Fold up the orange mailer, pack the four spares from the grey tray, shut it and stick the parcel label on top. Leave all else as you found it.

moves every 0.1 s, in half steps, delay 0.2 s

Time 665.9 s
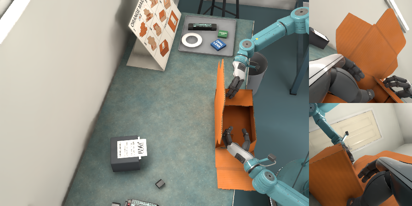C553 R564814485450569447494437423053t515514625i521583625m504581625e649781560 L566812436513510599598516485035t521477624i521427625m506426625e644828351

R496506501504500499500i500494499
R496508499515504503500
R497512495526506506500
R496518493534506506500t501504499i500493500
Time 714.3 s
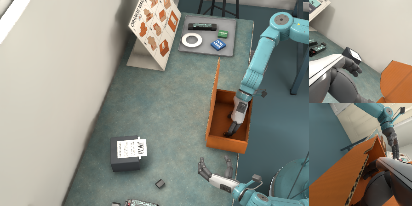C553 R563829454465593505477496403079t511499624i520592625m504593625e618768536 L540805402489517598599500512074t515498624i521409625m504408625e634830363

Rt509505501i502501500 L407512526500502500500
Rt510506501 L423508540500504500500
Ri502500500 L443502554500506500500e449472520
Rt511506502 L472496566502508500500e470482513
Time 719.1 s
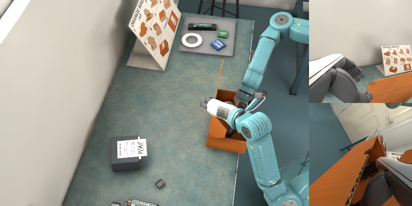C553 R563829454465594505477496403078t511499624i520592625m504592625e618767536 L542753430511570571597507477037t515479624i521427625m504426625e586781355

Rt504507501i501497501 L499524521500500500500t499499500i500501500m500501500
Rt504506501i501498501m500501500 Lt500499500i500501500
Rt504505501 Lt500496499i500503499m500503499
Rt504504501 Lt501489498i500506499m500504499
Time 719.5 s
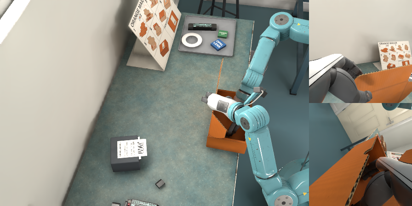C553 R563829454465594505477496403077t511499624i520593625m504590625e618767536 L543761440511571570597507477032t515476624i521429625m504428625e586785359

Ri502499500m500501500 Lt500498501i500503501m500504501
Rt504505501 Li500502501m500503501
Rt504506501i501498500 Lt500496499i500503499m500502499
L498502500501500506500t501484495i500510497m500505498
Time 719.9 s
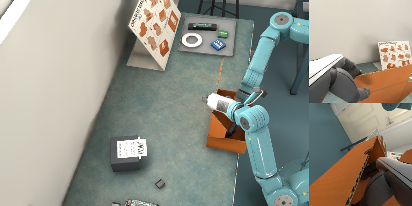C553 R563829454465594504477496403078t511499624i520592625m504591625e618767536 L543761440511571570597507477020t516468623i521434625m504433625e586785359

L500502500504500518500t500498500i500504500m500504500
Rt504505501i501499501 L502506500508500535500t500499500i500501500m500501500
Rt504504501 L504508499515500554500t501492497i500505498m500502499
L507510496516500562500t502483494i500511496m500506498
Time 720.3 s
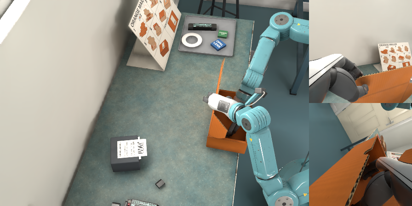C553 R563829454465594505477496403078t511499624i519592625m504592625e618767536 L544761440507570571596514477007t516461622i521440624m504437624e587787358

Rt504506501i502498500 L507510496514500558500t502478490i499515494m500508497
Rt505508501i502497500m500499500 L508512498513500556500i499514495m500507498e556566485
Rt505509501i501496500 L506514499516502558500t501483492i499517494m500505499e563566487
Rt504508501i501497501 L504518499516502558500t501483492i500519492
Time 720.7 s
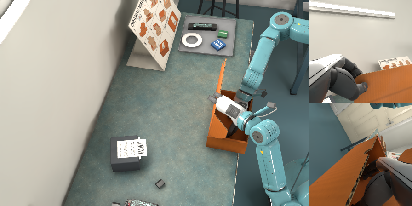C553 R563829454465594504477496403078t511499624i519592626m504592625e618767536 L545762439480560577582553480000t517456620i521441623m504443622e597800352

Rt504506501 L502524500513500556500t501482492i500521491m500504499
Rt504505501i502498501m500501500 L498528500511500549500i501522491
L494532501511500539500t500482491m501504498
Rt505504501i502499500 L490534502509500531500
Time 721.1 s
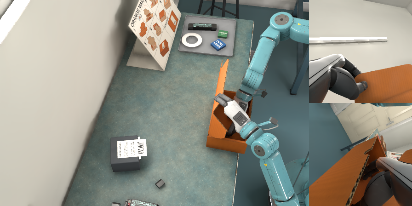C553 R563829454465593505477496403077t511500624i519592625m504591625e618767536 L546763439459538583552584487000t518455620i517440624m504445622e609812349

Rt505505501i502498500 L491534504507500529500
Rt505506501m500499500 L489538505507502529500t497484492
L485540506506504527500
Rt505505501 L483540506506506525500
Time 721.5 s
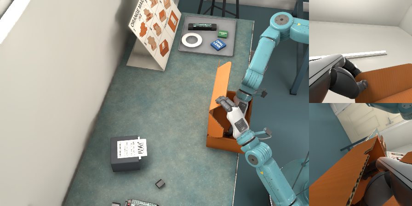C553 R563829454465593505477496403078t511499624i519592625m504592625e618768536 L546766439451520585528596493000t520453620i521441625m505445623e614814346

Ri502499501m500501500 L483540506506506527500
Rt505504501 L482538504507506529500t497484492m500506497
L481536505507506529500
L481530505506506527500
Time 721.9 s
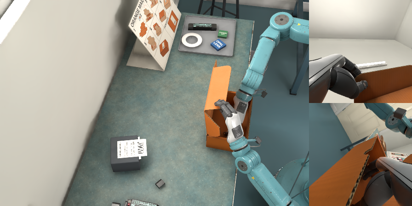C553 R563829454465593505477496403077t511499624i520592625m504591625e618767536 L545772439451504587505600499000t519454621i521442625m505444623e613811344

Rt504507501i501497500m500499500 L482526504503504524500
Rt504508501 L484524504502502518500
Ri501496500 L484520504501502512500
Rt505507501i502497501 L488506503496500493500t498491496i499510496m500503499
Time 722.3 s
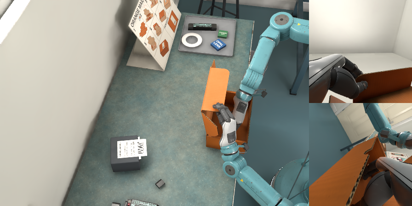C553 R563829454465593504477496403078t511499624i519592626m504592625e618768536 L543776439456489589484599504000t518455621i521442624m505444623e608810348

Rt505506501 L496488501491496461500t500499500i500499500m500501500
Rt505505501i502498501m500501500 L506474499486494440500t500501500m500499500
Rt504504501i502499500 L511468495483492436500t500501500i500499500m500499500
L514464489484492438500t500500499
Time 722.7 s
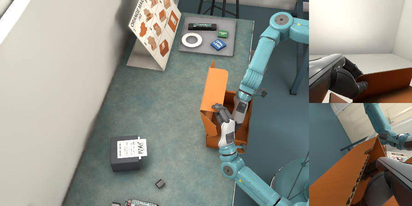C553 R563829454465594505477496403077t511500624i519592626m504591625e618767536 L543776439455492589489599503000t518456621i521442625m505444623e609810347

Rt505505501i502498500 L517462477484492442500t500501500
L522458462487494452500t499507501i500495500m500495500
Rt505504501 L527456447489496463500t498519502i500487500m500487501
Ri502499501 L520466452492500475500t498524502i500484500m500484501
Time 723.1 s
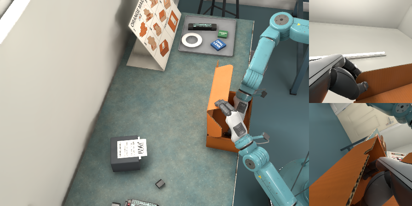C553 R563829454465594505477496403078t511499624i519592625m504592625e618767536 L546769437453524585533594492001t518457621i521440625m505442624e616813344

L507484476t498517501i500490500m500489501
Rt504503501 L499498496499500496500t499508501m500494501
Rt504505501 Lt499503501
Rt504507501i501497500m500499500
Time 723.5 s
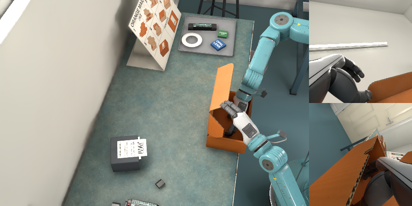C553 R563829454465593504477496403078t511499624i520592626m504592625e618767536 L551762428458537583550586487038t516479624i521425625m504427625e616809338

Rt505508501i501496500
R497504507t505509501 L510510498491504504500t500495500i500504501m500505500
R497462507t505508501 L536524496474514512500
R508422515t504504501i501497501 L560534494461522517500i500504500
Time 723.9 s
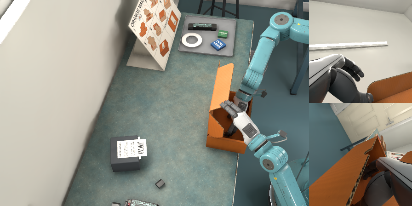C553 R563829454465594505477496403077t510499624i519592625m504591625e618767536 L551762428458537583551585488042t515482625i521424625m504425625e616810338

R526404533t501495500i501503500m500502500 L570534492457524520500t500496499
R539414553496500501500 L567536497457524520500t500492498i500504499m500502499
R543424562493500504500e561460568 L560540501457522518500t499500500i500501500m499500500
R542440566485502508500 L545546510457522518500t500503501
